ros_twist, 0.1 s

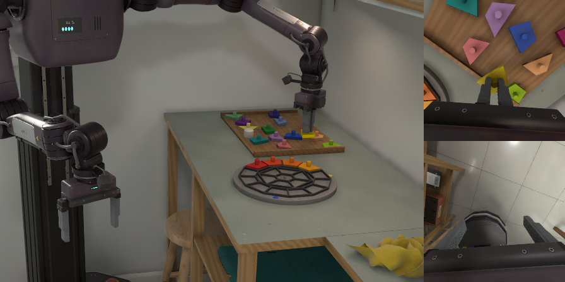R 480 -168 811, 0 0 -100, 0 -100 0, 110. L 331 674 854, 0 0 -100, -17 98 0, 11. Base. Camera 1632 -748 1465, -74 59 -33, 61 79 3

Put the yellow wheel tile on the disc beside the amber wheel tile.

right_twist: {linear: {x: 0.003, y: 0.001, z: -0.002}, angular: {x: 0.00, y: 0.00, z: 0.00}}
right_gripper: {position: 0.110}
left_twist: {linear: {x: 0.108, y: -0.080, z: 0.022}, angular: {x: 0.01, y: 0.03, z: -1.56}}
left_gripper: {position: 0.000}
cmd_vel: {linear: {x: 0.000, y: 0.000}, angular: {z: 0.00}}
